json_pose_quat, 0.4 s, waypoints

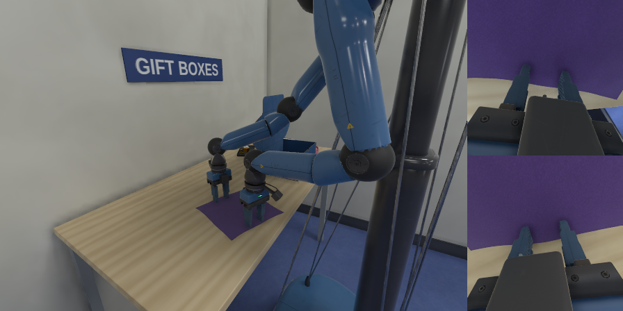R 475 102 14, -3 1 -100, 32 95 0, 43. L 270 171 14, 3 -1 -100, -32 -95 0, 44. Base. Camera -65 743 471, 56 -77 -31, -82 -57 -4
{"right": {"position": [0.475, 0.102, 0.014], "rotation": [0.014, -0.161, -0.987, -0.003], "gripper": 0.043}, "left": {"position": [0.270, 0.171, 0.014], "rotation": [0.003, 0.987, -0.160, 0.018], "gripper": 0.044}, "base": [0.000, 0.000, 0.000]}

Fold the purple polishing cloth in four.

{"right": {"position": [0.475, 0.102, 0.011], "rotation": [0.018, -0.161, -0.987, -0.004], "gripper": 0.036}, "left": {"position": [0.270, 0.171, 0.011], "gripper": 0.034}}
